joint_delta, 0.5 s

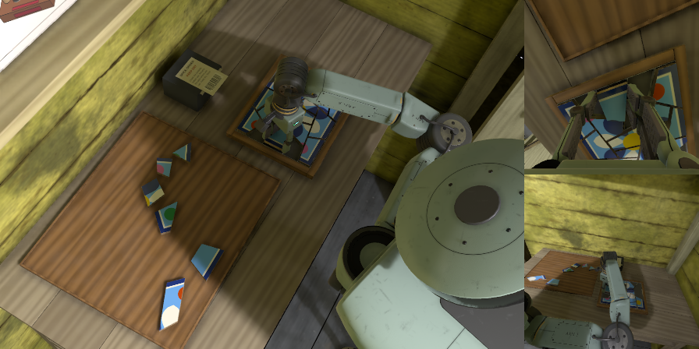R joints 83 98 -77 115 -77 98 -51, 619 -176 50, 0 0 -100, 100 -8 0, 48. Torso joints 563. Base. Camera 172 477 1267, 29 -39 -87, -70 -71 9

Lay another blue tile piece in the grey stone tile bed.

R501492488505488492501495 B500500500
